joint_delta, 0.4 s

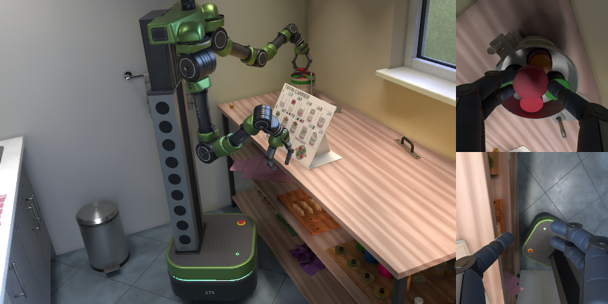R joints 31 -3 135 37 -108 135, 396 -336 901, -1 -1 -100, -83 -56 1, 48, tips 0 -33 146, 12 32 146, -12 32 147. L joints 55 56 53 35 -89 123, 539 752 968, -1 -1 -100, 99 -15 0, 40, tips 0 28 145, 12 -29 147, -12 -29 147. Torso joints 559. Base. Camera 419 -1885 1762, -13 88 -45, 99 10 -9

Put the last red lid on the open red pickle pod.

R500500500500500500501t500500500i500500500m500500500 L496538385511556435485t500490497i500509498m500509498 B500500500
